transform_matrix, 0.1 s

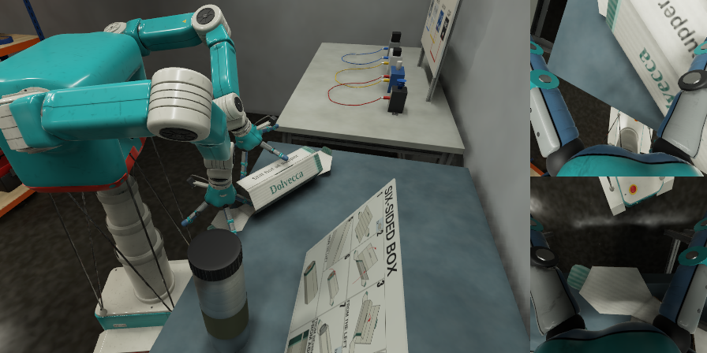R 351 -177 795, -8 -3 -100, 92 39 -8, 126, tips 0 -105 99, 104 0 100, 0 105 99, -104 0 100. L 479 6 883, 43 23 -87, 71 -69 17, 126, tips 0 105 99, 104 0 100, 0 -104 100, -102 0 103. Base. Camera 451 -826 1430, 3 80 -60, 100 -6 -2
right matrix: -0.395 0.915 -0.079 0.351 0.919 0.394 -0.027 -0.177 0.006 -0.083 -0.997 0.795; gripper: 0.126; thumb: 0.000 -0.105 0.099; index: 0.104 0.000 0.100; middle: 0.000 0.105 0.099; ring: -0.104 0.000 0.100
left matrix: 0.562 0.707 0.429 0.479 0.689 -0.687 0.231 0.006 0.458 0.165 -0.873 0.883; gripper: 0.126; thumb: 0.000 0.105 0.099; index: 0.104 0.000 0.100; middle: 0.000 -0.104 0.100; ring: -0.102 0.000 0.103
base: 0.000 0.000 0.000

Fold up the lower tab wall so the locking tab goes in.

right matrix: -0.394 0.913 -0.103 0.350 0.919 0.392 -0.039 -0.178 0.005 -0.111 -0.994 0.791; thumb: 0.000 -0.106 0.098; index: 0.106 0.000 0.098; middle: 0.000 0.104 0.100; ring: -0.106 0.000 0.098
left matrix: 0.562 0.707 0.428 0.481 0.688 -0.687 0.231 0.004 0.458 0.165 -0.874 0.874; index: 0.105 0.000 0.099; middle: 0.000 -0.105 0.099; ring: -0.105 0.000 0.099
